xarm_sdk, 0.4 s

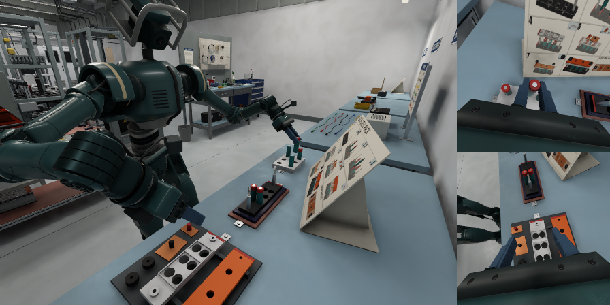R 476 -381 159, 10 64 -76, 99 -16 0, 72. L 579 264 131, 72 -13 -68, -17 -99 0, 20. Base. Camera 714 -645 428, -42 82 -38, 89 46 1
right.set_servo_cartesian([475.9, -380.7, 159.2, -179.7, -40.3, 80.8])
right.set_gripper_position(556)
left.set_servo_cartesian([579.0, 263.9, 130.8, 179.8, -47.1, -9.7])
left.set_gripper_position(153)
base.move(0.0, 0.0, 0.0)

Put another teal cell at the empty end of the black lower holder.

right.set_servo_cartesian([475.9, -381.0, 158.7, -179.6, -40.3, 80.8])
left.set_servo_cartesian([557.8, 182.6, 142.7, 179.9, -47.2, -9.8])
left.set_gripper_position(83)
base.move(-0.1, 0.2, 0.0)
